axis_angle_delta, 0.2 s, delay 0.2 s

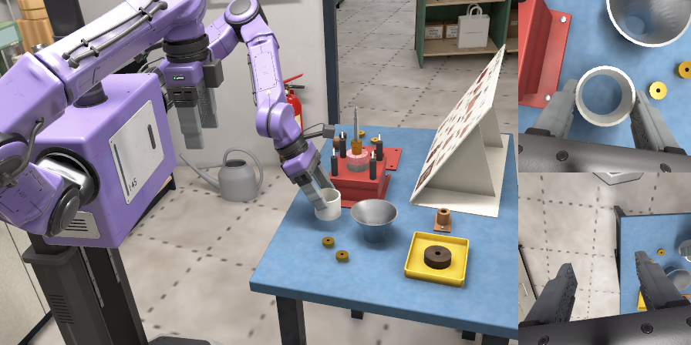R 340 -152 368, 0 0 -100, 0 100 0, 66. L 495 112 74, 47 -6 -88, -12 -99 0, 59. Base. Camera 634 -855 710, -24 83 -50, 97 22 -11

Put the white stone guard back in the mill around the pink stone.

right position: -0.1 0.0 0.0; rotation: 0.31 -0.95 0.04 0.1
left position: 1.2 2.9 10.6; rotation: 0.01 0.03 1.00 10.4; gripper: 4.9
base: 0.0 0.0 0.0
